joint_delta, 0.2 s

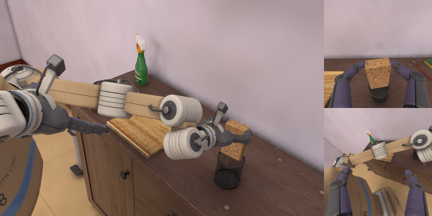R joints 123 29 -51 113 -64 27 -119, 278 9 411, 9 84 -53, 88 -32 -36, 126, tips 0 -74 146, 0 74 147. L joints 92 -9 -57 37 -72 -101 -125, 645 219 222, 64 70 -32, 73 -68 0, 56, tips 0 36 146, 0 -36 146. Torso joints 378. Camera 461 -429 729, -3 82 -57, 100 5 2

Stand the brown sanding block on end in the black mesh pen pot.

L492504513513484485519485t500472492i500540486
